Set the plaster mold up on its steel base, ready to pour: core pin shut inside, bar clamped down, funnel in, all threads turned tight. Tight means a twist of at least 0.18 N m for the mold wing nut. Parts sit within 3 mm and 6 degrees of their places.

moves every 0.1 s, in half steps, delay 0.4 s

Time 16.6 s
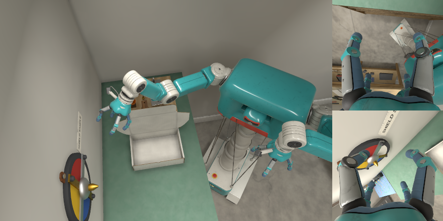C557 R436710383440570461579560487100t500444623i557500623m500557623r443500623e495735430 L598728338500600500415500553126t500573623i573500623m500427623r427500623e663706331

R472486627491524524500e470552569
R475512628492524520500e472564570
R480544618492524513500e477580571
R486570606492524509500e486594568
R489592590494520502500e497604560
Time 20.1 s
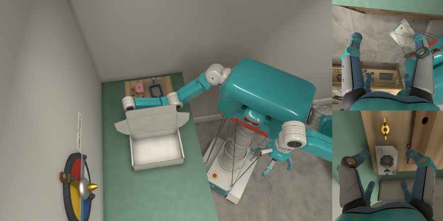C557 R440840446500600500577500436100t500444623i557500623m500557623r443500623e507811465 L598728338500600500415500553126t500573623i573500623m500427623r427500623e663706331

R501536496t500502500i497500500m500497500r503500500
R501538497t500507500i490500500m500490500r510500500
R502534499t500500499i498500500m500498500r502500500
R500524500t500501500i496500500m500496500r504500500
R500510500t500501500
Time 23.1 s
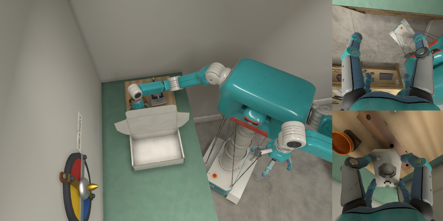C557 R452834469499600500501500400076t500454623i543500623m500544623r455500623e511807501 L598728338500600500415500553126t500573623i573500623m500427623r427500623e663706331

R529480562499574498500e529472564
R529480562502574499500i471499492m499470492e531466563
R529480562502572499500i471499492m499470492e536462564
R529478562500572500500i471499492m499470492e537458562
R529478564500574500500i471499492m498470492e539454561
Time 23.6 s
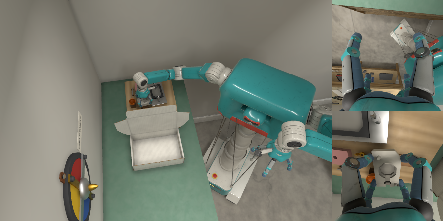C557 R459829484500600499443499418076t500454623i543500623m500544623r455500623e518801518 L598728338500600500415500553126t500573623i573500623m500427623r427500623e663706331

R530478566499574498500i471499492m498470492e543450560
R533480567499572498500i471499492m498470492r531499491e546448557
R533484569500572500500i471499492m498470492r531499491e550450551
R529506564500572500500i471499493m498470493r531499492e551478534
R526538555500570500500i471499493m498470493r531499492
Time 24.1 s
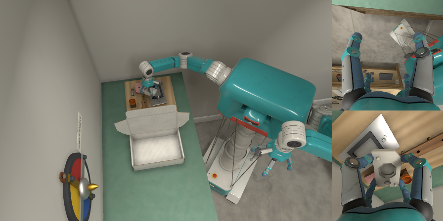C557 R467824503500600499402500479076t500454623i543500623m500544623r455500623e529790535 L598728338500600500415500553126t500573623i573500623m500427623r427500623e663706331

R518560536502562499500i471499493m498470493r531499492
R507564516502552499500i471499492m498470492r531499492
R501556504500536500500i471499492m498470492r531499492
R502544499500520500500i471499492m498470492r531499492
R502528499500510500500i471499492m498470492r531499492
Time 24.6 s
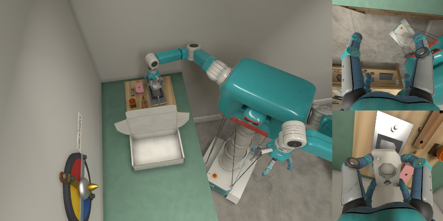C557 R474833517500600500409500541076t500454623i543500623m500544623r455500623e541787542 L598728338500600500415500553126t500573623i573500623m500427623r427500623e663706331

R500510500i471499492m498470492r531499492
Ri471499492m498470492r531499492
R501498502i471499492m498470492r531499492
Ri471499492m498470492r531499492
Ri471499492m498470492r531499492
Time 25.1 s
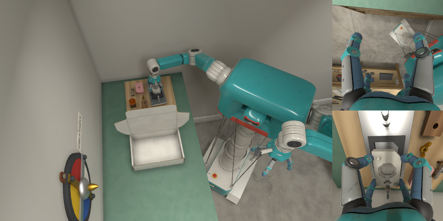C557 R474842516500600499416500554076t500454623i543500623m500544623r455500623e543794540 L598728338500600500415500553126t500573623i573500623m500427623r427500623e663706331

Ri471499492m498470492r531499492
R502496499i471499492m497470492r531499492
Ri471499492m497470492r531499492
R503500495496500499500i471499493m497470492r531499492
R504504486485498501500i471498493m497470492r531498492
R503506484484496503500i471498492m497470492r531498492
R504506492489498506500i471498492m497470492r531498492
R501504497494500506500i471498492m497470492r531498492
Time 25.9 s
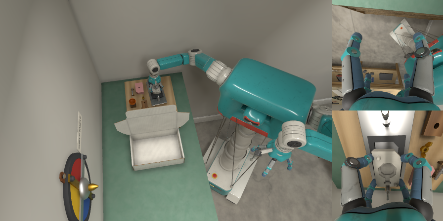C557 R474842516500600499415500553076t500454623i543500623m500544623r455500623e544794540 L598728338500600500415500553126t500573623i573500623m500427623r427500623e663706331

R500504500i471498493m497470492r531498492
R501504502i471498493m497470492r531498492
R504502505i471498493m497470492r531498492
R504500507501500497500i471498492m497470492r531498492
R501500504504500494500i471498492m497470492r531498492
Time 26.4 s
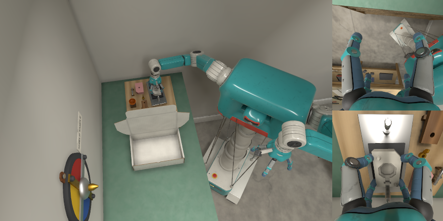C557 R474844514497599489414503552076t500454623i543500623m500544623r455500623e547797539 L598728338500600500415500553126t500573623i573500623m500427623r427500623e663706331

R500502500506500494500i471498493m497470492r531498492
R499504498508500493500i471498493m497470492r531498492
R499506498506500494500i471498493m497470492r531498492
R499508498i471498492m497470492r531498492
R499506498i471498492m497470492r531498492
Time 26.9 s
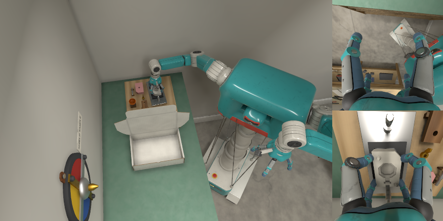C557 R475845515499600491415504552076t500454623i543500623m500544623r455500623e545796539 L598728338500600500415500553126t500573623i573500623m500427623r427500623e663706331

Ri471498493m496470492r531498492
Ri471498492m496470492r531498491
Ri471498492m496470492r531498491
Ri471498492m496470492r531498491
Rt500510499i485499498m498484498r516499498
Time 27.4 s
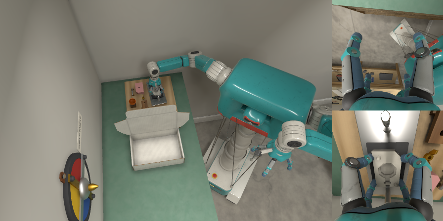C557 R474847514502600495415504552076t500454623i543500623m500544623r455500623e543796538 L598728338500600500415500553126t500573623i573500623m500427623r427500623e663706331

Rt500499500i500500501m500499500r500500501
Rt500499500i501500500m500501500r499500500
Rt500498500i502500500m500503500r498500500
Rt500497500i503500500m500503500r497500500
R501496502t500493500i508500500m500508500r493500500
Rt500492500i509500500m500508500r493500500
R500498500t500496500i506500500m500507500
Rt500499500m500502500r498500500
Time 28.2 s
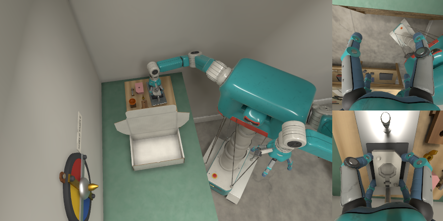C557 R474847514502600495415504552083t500451623i547500623m500547623r452500623e543796538 L598728338500600500415500553126t500573623i573500623m500427623r427500623e663706331

Rt500501500
Rt500501500r501500500
hold
R500500500m500499500
hold
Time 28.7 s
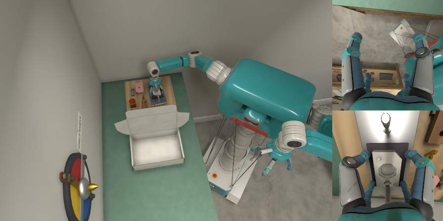C557 R474847514502600495415504552095t500446623i554500624m500554623r446500623e543796538 L598728338500600500415500553126t500573623i573500623m500427623r427500623e663706331

hold
R500486500
R498472501t500504500i497500499m500495500r503500499
R488466502t500512500i489500500m500487500r511500500
R475470502502500499500i489500500r512500500
R459476503t500509500i488500500m500488500r512500500
R446482503i488500500m500488500r512500500
R437488502503500501500t500505500i488500500m500489500r512500500
R431492502t500511500i495500500m500495500r505500500
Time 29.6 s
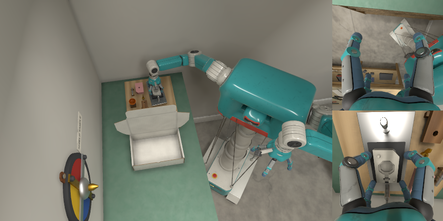C557 R473842514502600495415504552081t500453623i548500623m500547623r452500623e540794538 L598728338500600500415500553126t500573623i573500623m500427623r427500623e663706331

R425494503503502501500i495500500m500495500r505500500
R423496504503502503500t500505500i496500500r503500500
R428496505505502503500t500502499i495500499m500496499r505500499
R432494503t500508497i486500496m500487496r513500496
R437496502503500501500t500501500i499500500m500500501r501500500
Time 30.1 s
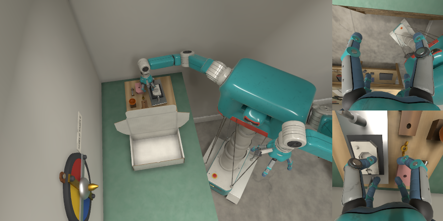C557 R454839515502600497415503553053t500467623i534500623m500533623r466500623e524790532 L598728338500600500415500553126t500573623i573500623m500427623r427500623e663706331

R446500501m500503501
R454506502m500506502r494500502
R463510504503500501500
R478516503
R492518501i501500500
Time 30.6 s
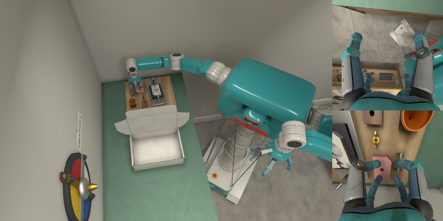C557 R436838515501600500416501554044t500471622i528500622m500528623r473500622e509785521 L598728338500600500415500553126t500573623i573500623m500427623r427500623e663706331

R500512500
hold
hold
R501500502
hold
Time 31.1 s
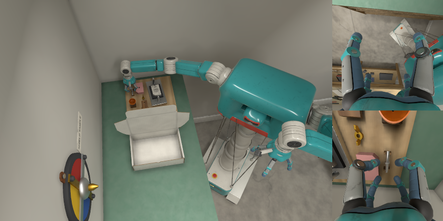C557 R431842516501600501416500554048t500469623i530500623m500530623r469500623e503785514 L598728338500600500415500553126t500573623i573500623m500427623r427500623e663706331

hold
hold
R502508499500504500500t500505500i495500500m500495500r505500500
R504520499500508500500
R504528499500508500500i495500500m500495500r505500500
R502528499500508500500t500508500i492500500m500495500r508500500
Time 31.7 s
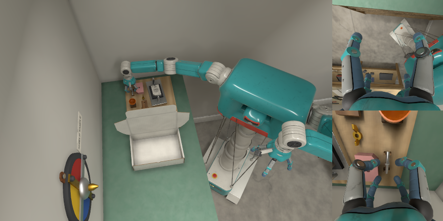C557 R431843516500600501416500554048t500469623i531500623m500530623r469500623e503785514 L598728338500600500415500553126t500573623i573500623m500427623r427500623e663706331

R502524499t500504500i495500500m500495500r505500500
R501518502t500505500i495500500m500495500r505500500
R501508502t500505500i495500500m500494500r505500500
Rt500501500i498500499m500498499r502500499
Rt500506497i491500496m500491496r509500496
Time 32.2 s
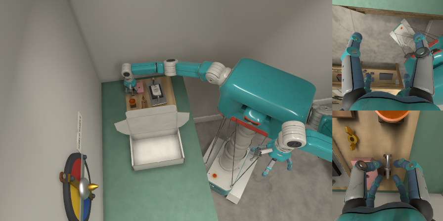C557 R431850515501600501419500559032t500478623i523500623m500524623r477500623e503788512 L598728338500600500415500553126t500573623i573500623m500427623r427500623e663706331

Rt500509496i486500494m500486494r514500494
Rt500502501i499500501m500498501r501500501
Rt500500503m500503503r495500503
Rt500499500i500500501m500499500r501500500
Rt500502498i495500497m500495497r506500497
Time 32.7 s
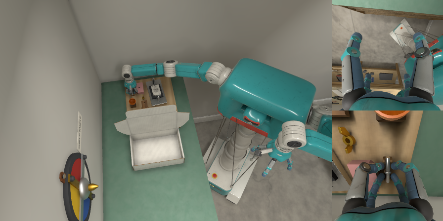C557 R431851516501600501419500559020t500483622i516500621m500516621r484500621e503788511 L598728338500600500415500553126t500573623i573500623m500427623r427500623e663706331

Rt500507496i489500495m500490495r512500495
Ri490500496m500490496
R500498500t500507498m500490496r510500496
Rt500507497i490500495m500489495r511500494
R500496500i489500494m500488494r513500493
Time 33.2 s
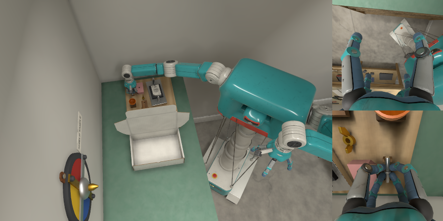C557 R431851516501600501419500559014t500486622i513500621m500513621r487500621e503788511 L598728338500600500415500553126t500573623i573500623m500427623r427500623e663706331

R500484500t500508496i488500494
R503470501m500488493r513500493
R516460505t500508496i487500493m500486492r515500492
R532456506498500501500i486500491m500485491r516500491
R554462510498498501500
